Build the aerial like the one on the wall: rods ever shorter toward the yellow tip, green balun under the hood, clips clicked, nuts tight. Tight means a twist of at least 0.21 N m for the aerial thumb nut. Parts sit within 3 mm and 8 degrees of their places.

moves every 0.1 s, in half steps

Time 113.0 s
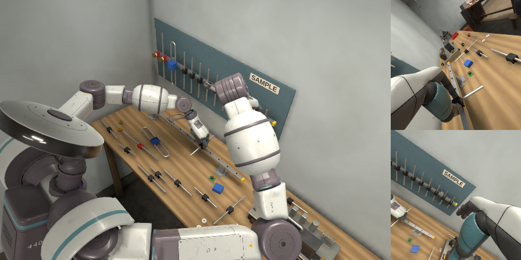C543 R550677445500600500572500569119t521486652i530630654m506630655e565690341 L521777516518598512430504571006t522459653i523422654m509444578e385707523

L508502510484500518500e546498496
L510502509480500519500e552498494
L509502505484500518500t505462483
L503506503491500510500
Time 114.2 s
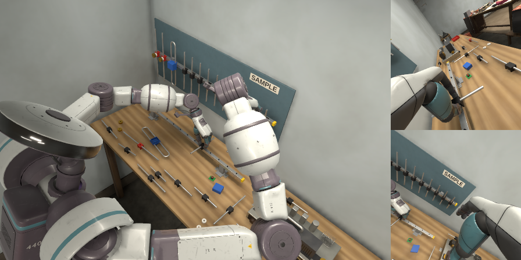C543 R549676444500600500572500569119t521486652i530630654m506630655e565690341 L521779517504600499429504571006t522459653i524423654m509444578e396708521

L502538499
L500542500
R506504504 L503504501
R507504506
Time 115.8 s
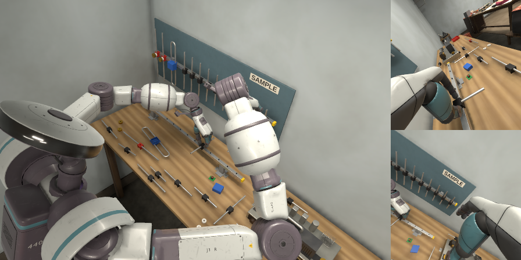C543 R550677445500600500572500569119t521486652i530630654m506630655e565691341 L522777517504600499429504571011t522463653i523420654m509444578e395707521

L515458448498488501500t500512500i499489500m500502509e496468506
L526484407499480503500t500508500m500502509e501482502
L535504383497474503500t500503500i500497500m500500507e511486500
L538508380496470502500m500499505e519482499
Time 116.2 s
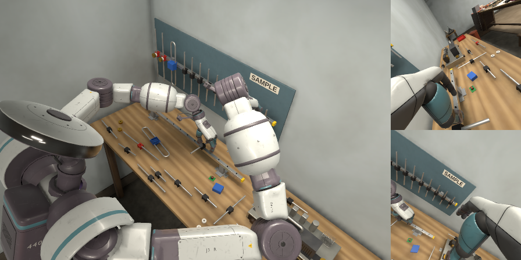C543 R550677445500600500572500569119t521486652i530630654m506630655e565690341 L527770500502600498421503561027t521475653i522409654m509447589e396702522

L538512380496468500500i500501500e527480497
L537512380496466500500e537476495
L533512382496466500500m500500501
L534510384496464500500e545510488
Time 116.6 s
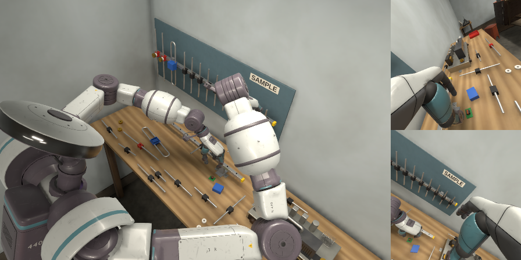C543 R550677445500600499572500569119t521486652i530630654m506630655e565691341 L534773475502600496408504540027t521475653i522410654m509446592e404697521

L534510386494462500500e549534482
L536514385494460500500
L537512387495460498500
L536514385495460498500
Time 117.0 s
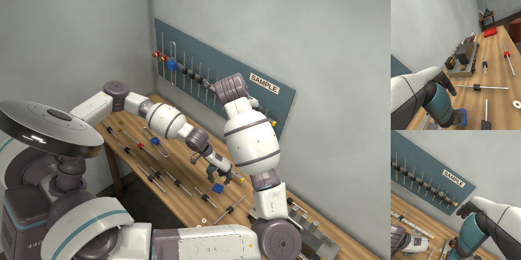C543 R550677445500600499572500569119t521486652i530630654m506630655e565690341 L541775450503600492401504513027t521475653i522410654m509446593e416704516

L536512385495458498500
L534512384495458498500e582556448
L534512384495460498500e588554437
L535512383495460498500e593554426
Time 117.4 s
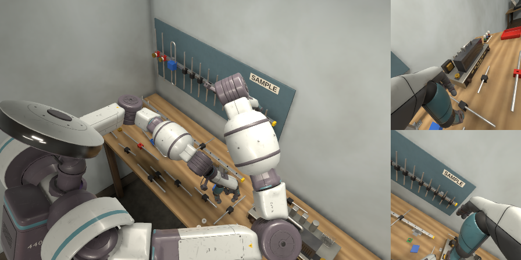C543 R550677445500600499572500569119t521486652i530630654m506630655e565690341 L549778426507599489402505483027t521475653i522410654m509446593e433716505

L535514383495460498500e597554416
L535514381497462499500e597552405
L535514381497462499500e595548395
L536512379497464497500e591542386
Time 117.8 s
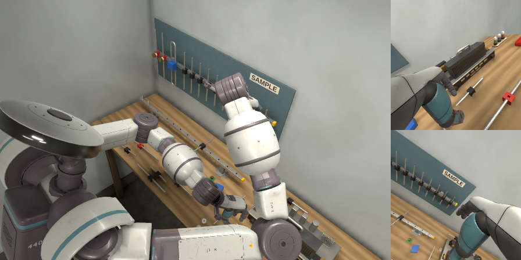C543 R550677445500600499572500569119t521486652i530630654m506630655e565690341 L556780401512599488410505456027t521475653i522410654m509446593e452727486

L534516379498466496500e587540381
L535516381499468498500e580534375
L530516392499474498500e565528381
L528516406499480498500e549522395
